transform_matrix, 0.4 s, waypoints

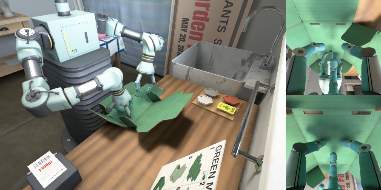R 480 -48 792, 0 28 -96, -89 44 12, 37, tips 0 -28 147, 22 16 147, -22 13 146. L 485 73 864, 2 -34 -94, 84 51 -17, 44, tips 0 30 147, 26 -15 146, -26 -15 147. Base. Camera 931 -494 1362, -49 63 -60, 79 61 0
right matrix: -0.456 -0.890 0.003 0.480 -0.854 0.439 0.277 -0.048 -0.248 0.124 -0.961 0.792; gripper: 0.037; thumb: 0.000 -0.028 0.147; index: 0.022 0.016 0.147; middle: -0.022 0.013 0.146
left matrix: -0.537 0.844 0.019 0.485 0.790 0.510 -0.341 0.073 -0.298 -0.168 -0.940 0.864; gripper: 0.044; thumb: 0.000 0.030 0.147; index: 0.026 -0.015 0.146; middle: -0.026 -0.015 0.147
base: 0.000 0.000 0.000

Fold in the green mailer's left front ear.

right matrix: -0.469 -0.883 -0.016 0.477 -0.850 0.446 0.280 -0.051 -0.240 0.145 -0.960 0.770; thumb: 0.000 -0.026 0.148; index: 0.029 0.000 0.148; middle: -0.022 0.013 0.147
left matrix: -0.530 0.845 0.069 0.403 0.785 0.520 -0.337 0.134 -0.321 -0.124 -0.939 0.865; index: 0.025 -0.014 0.146; middle: -0.026 -0.015 0.146
